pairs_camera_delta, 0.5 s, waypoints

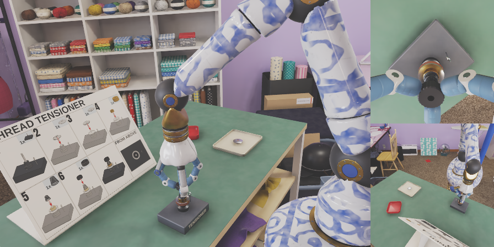R -8 165 782, 8 90 42, 93 8 -36, 22, tips 0 -21 132, 17 8 132, -15 9 132. Base. Camera 565, -7 -91 -42

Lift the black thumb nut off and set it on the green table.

position x=+26 y=-30 z=+7 rotation rx=+1.2 ry=+17.8 rz=+8.4 grip=-14 thumb thumb_x=+0 thumb_y=+2 thumb_z=-1 index index_x=-2 index_y=-2 index_z=-1 middle middle_x=+1 middle_y=+0 middle_z=+0
